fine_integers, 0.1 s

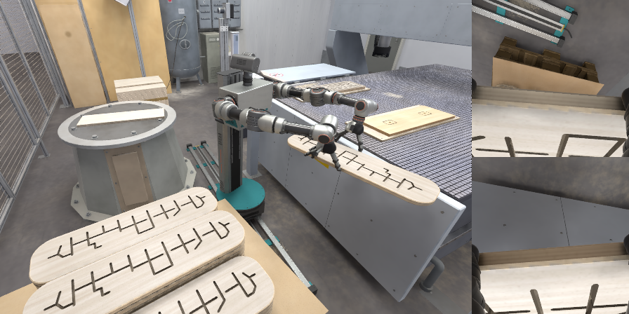R 736 -148 985, -1 25 -97, -100 6 2, 126, tips 0 -76 146, 23 103 129, 0 74 147, -23 103 129. L 750 80 986, -4 -26 -97, 100 -5 -3, 126, tips 0 75 145, 23 -103 129, 0 -74 146, -23 -102 129. Base. Camera 1154 -1213 1679, -60 60 -53, 71 71 0
73618,-14819,98479,-20263,21534,2822,12610,0,-7578,14557,2303,10268,12914,0,7358,14715,-2303,10306,12858,74975,8018,98641,21491,20437,-3082,12610,0,7519,14468,2303,-10292,12881,0,-7358,14630,-2303,-10249,12921,0,0,0

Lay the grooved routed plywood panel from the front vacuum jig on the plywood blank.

73128,-13153,99399,-20948,20348,2825,12610,0,-7928,14309,2303,10287,12894,0,7570,14664,-2303,10290,12873,74314,6309,99413,22177,19200,-3089,12610,0,7847,14324,2303,-10254,12868,0,-7709,14557,-2303,-10301,12865,-3306,1221,-950
